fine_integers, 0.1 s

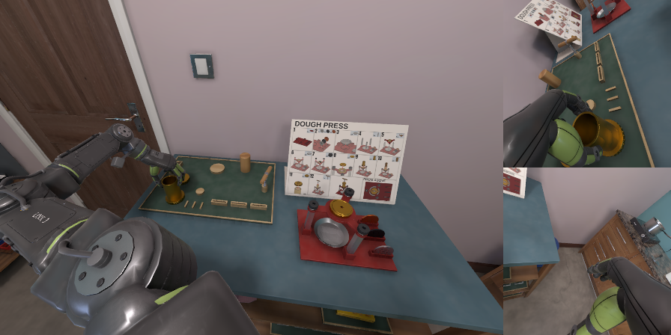R 422 -294 252, 0 0 -100, 100 0 0, 96, tips 15 -12 123, 21 106 124, 4 106 125, -13 107 122, -28 104 102. L 171 666 90, 0 1 -100, -89 46 1, 49, tips 15 -16 124, 24 -79 125, 7 -80 125, -9 -41 57, -21 -41 52. Base. Head 51 38. Camera 74 68 573, 50 61 -62, 77 -63 0
42154,-29408,25214,-22217,-22211,11,9600,1496,-1205,12306,2111,10565,12424,395,10633,12532,-1254,10669,12162,-2815,10436,10223,17086,66590,8982,16318,-26838,-132,4863,1505,-1575,12445,2426,-7890,12530,657,-7986,12539,-941,-4091,5750,-2130,-4079,5205,0,0,0,8863,6647

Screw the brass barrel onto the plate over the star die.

42161,-29374,25225,-22207,-22201,11,9600,1492,-1200,12307,2112,10562,12425,393,10631,12533,-1256,10666,12164,-2816,10434,10224,17956,65378,11409,16778,-26549,-99,3378,1610,-3724,12041,2282,-6593,12343,629,-6879,12313,-1041,-4175,5670,-2098,-4078,5194,0,5,-3,8860,6647
